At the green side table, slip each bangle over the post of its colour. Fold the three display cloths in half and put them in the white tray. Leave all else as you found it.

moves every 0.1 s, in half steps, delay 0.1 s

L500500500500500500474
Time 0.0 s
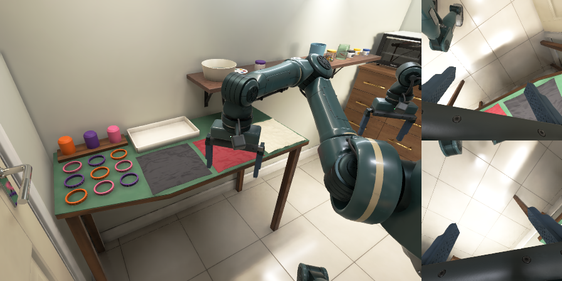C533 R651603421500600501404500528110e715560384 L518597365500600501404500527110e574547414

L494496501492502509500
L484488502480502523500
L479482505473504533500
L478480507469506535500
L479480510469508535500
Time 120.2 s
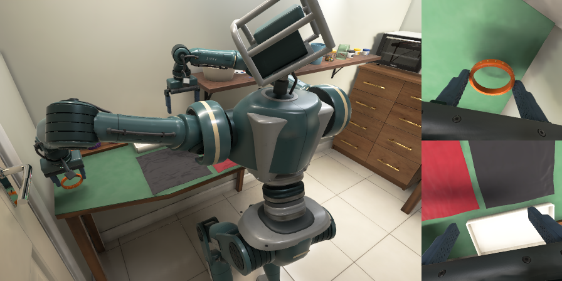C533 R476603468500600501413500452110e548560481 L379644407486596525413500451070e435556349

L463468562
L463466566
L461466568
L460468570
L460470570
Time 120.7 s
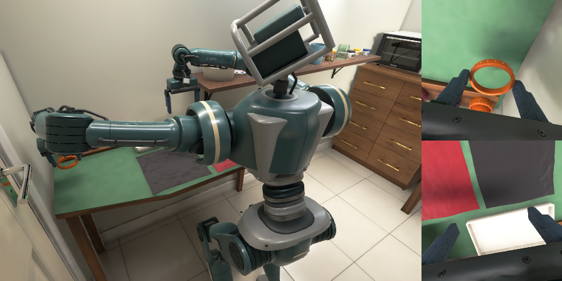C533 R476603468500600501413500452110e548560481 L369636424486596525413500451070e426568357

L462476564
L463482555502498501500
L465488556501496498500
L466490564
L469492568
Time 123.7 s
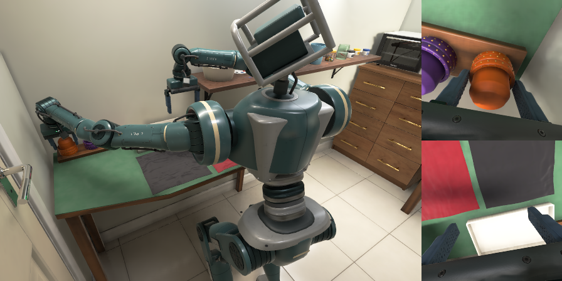C533 R476603468500600501413500452110e548560481 L348645457485595526413500451070e422598407

hold
hold
hold
hold
hold
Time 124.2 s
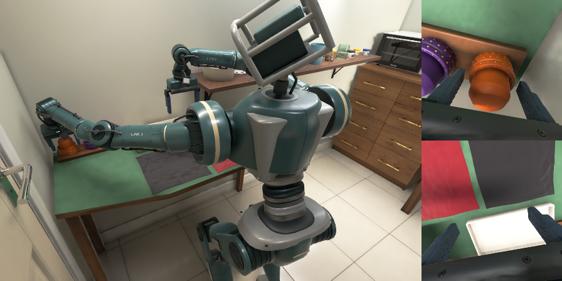C533 R476603468500600501413500452110e548560481 L348645457485595526413500451084e422598407

L508490484
L517480468
L522474452
L526472450
L528470447
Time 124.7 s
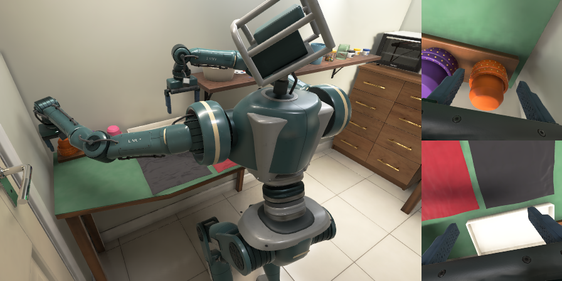C533 R476603468500600501413500452110e548560481 L353640449485595526413499451084e420602392

L527470449
L525472452e500476425
L523476458500500500500
L520480467505506503500
L516482480513516506500e507432425
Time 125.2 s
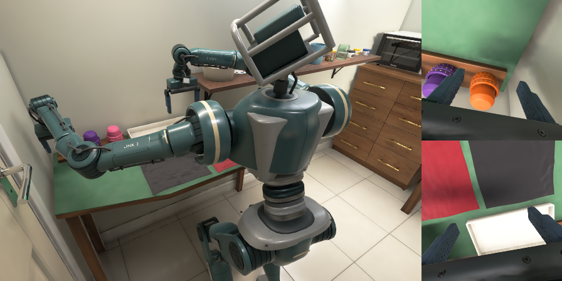C533 R476603468500600501413500452110e548560481 L359634438485595527412499453084e421597372

L518480491516522506500e511378430
L523478491516522506500e520354446
L528480490516522506500
L530482484520522506500
L539482488520524506500
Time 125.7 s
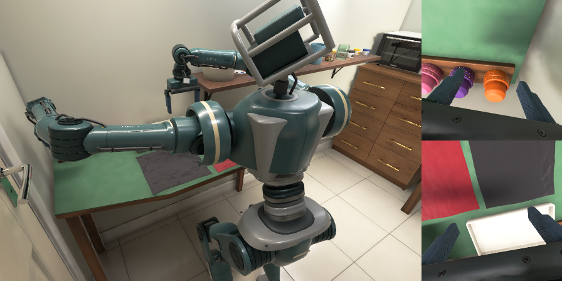C533 R476603468500600501413500452110e548560481 L366629435487589543404500471084e426568358

L547480488521526505500
L552480491522526503500
L554482495522528503500
L559482499522528503500
L562482501523530501500
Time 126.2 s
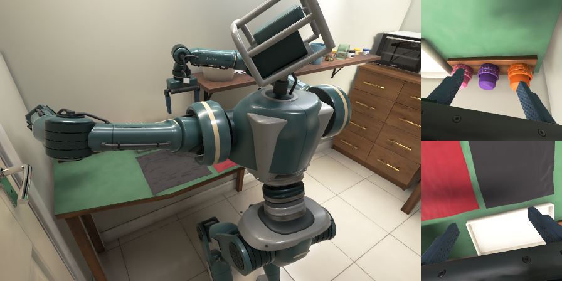C533 R476603468500600501413500452110e548560481 L380624433496579562400500493084e433563347

L564482502523530498500
L564482502523528498500e519522465
L564482502521528497500e517536463
L565482503522530496500e515544467
L567484504522530496500e512540475
